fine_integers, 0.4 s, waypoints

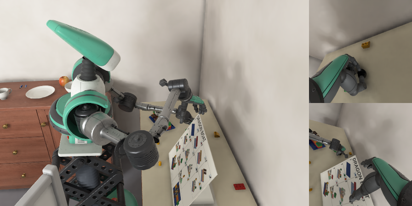R 482 -131 1044, 0 -1 -100, 83 56 0, 96, tips 15 -12 123, 21 106 124, 4 106 125, -13 107 122, -28 104 102. L 612 126 723, 1 0 -100, -93 -38 0, 8, tips 18 -29 107, 18 -61 108, 7 -43 73, -9 -40 65, -21 -39 59. Base. Camera 151 -1099 1700, 15 85 -50, 98 -18 -2
48183,-13069,104354,14755,27658,-73,9600,1497,-1203,12306,2109,10564,12424,397,10633,12532,-1253,10668,12163,-2813,10436,10223,61246,12573,72287,-26081,17501,-113,807,1782,-2899,10671,1810,-6089,10798,657,-4322,7277,-946,-4038,6488,-2121,-3905,5863,0,0,0

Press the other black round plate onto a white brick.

48172,-12980,104314,14756,27660,-75,9600,1492,-1200,12307,2112,10562,12425,393,10631,12533,-1256,10666,12164,-2815,10434,10224,61227,12623,72278,-26085,17502,-104,0,1794,-3339,10476,1908,-5585,10487,659,-4340,6836,-992,-4045,6055,-2103,-4010,5582,-16,-10,-1
